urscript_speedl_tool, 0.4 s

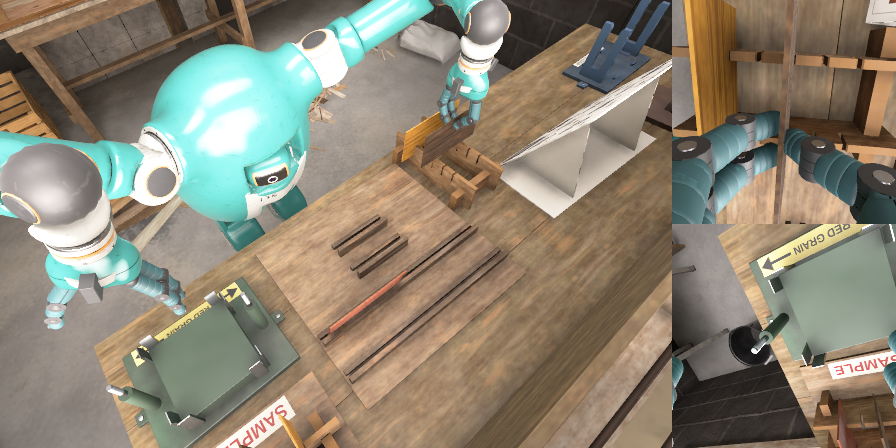R -326 454 190, -26 96 -10, 92 28 28, 126, tips 0 -75 146, 12 74 147, -12 74 147. L 231 579 672, -3 100 8, 61 8 -79, 0, tips 0 6 144, 12 -7 147, -12 -8 146. Base. Camera 742, -6 82 57, 100 7 0

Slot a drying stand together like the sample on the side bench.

speedl(in_tool([0.000, 0.000, 0.000, 0.00, 0.00, 0.00]), a=5) # right
rq_move(0) # right
set_thumb([0.000, 0.000, 0.000]) # right
set_index([0.000, 0.000, 0.000]) # right
set_middle([0.000, 0.000, 0.000]) # right
speedl(in_tool([-0.002, 0.002, 0.025, 0.00, 0.00, 0.00]), a=5) # left
rq_move(255) # left
set_thumb([0.000, 0.000, 0.000]) # left
set_index([0.000, 0.000, 0.000]) # left
set_middle([0.000, 0.004, -0.002]) # left
set_base([0.000, 0.000, 0.000])
